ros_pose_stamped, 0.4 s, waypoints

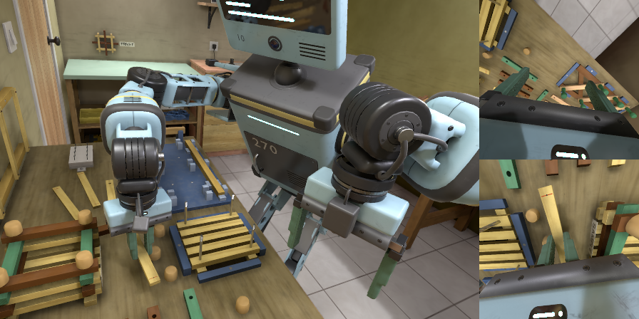R 593 0 57, 0 0 -100, 96 -28 0, 18. L 500 329 209, 0 0 -100, 0 100 0, 110. Base. Camera 832 399 505, -71 -54 -45, -64 76 11
right_pose: {position: {x: 0.5931, y: -0.0001, z: 0.0570}, orientation: {x: -0.801, y: -0.599, z: 0.000, w: 0.001}}
right_gripper: {position: 0.0175}
left_pose: {position: {x: 0.5001, y: 0.3291, z: 0.2093}, orientation: {x: -0.001, y: 1.000, z: 0.000, w: 0.002}}
left_gripper: {position: 0.1100}
base: {forward: 0.0000, left: 0.0000, turn_left: 0.000}

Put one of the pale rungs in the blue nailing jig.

right_pose: {position: {x: 0.5085, y: -0.0378, z: 0.1324}, orientation: {x: -0.633, y: -0.774, z: 0.002, w: 0.001}}
right_gripper: {position: 0.0000}
left_pose: {position: {x: 0.4999, y: 0.3290, z: 0.2093}, orientation: {x: -0.001, y: 1.000, z: 0.000, w: 0.002}}
